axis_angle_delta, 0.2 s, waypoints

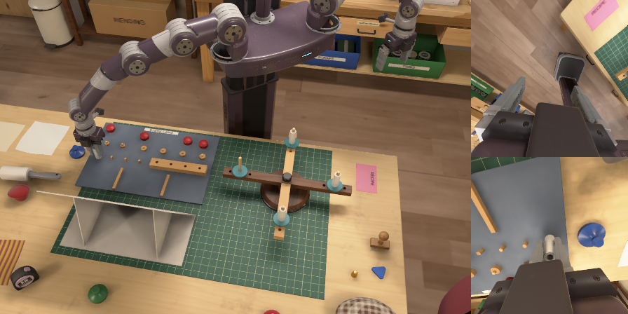R 1 -720 45, 0 1 -100, -57 -82 -1, 21. L 284 344 314, 0 0 -100, 0 -100 0, 94. Base. Camera 1168 -665 1311, -57 25 -78, 42 91 -1

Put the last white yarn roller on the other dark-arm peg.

right position: 0.0 0.0 0.6; rotation: -0.86 -0.50 0.10 0.2; gripper: 0.0
left position: 0.1 0.0 0.0
base: 0.1 0.0 0.0
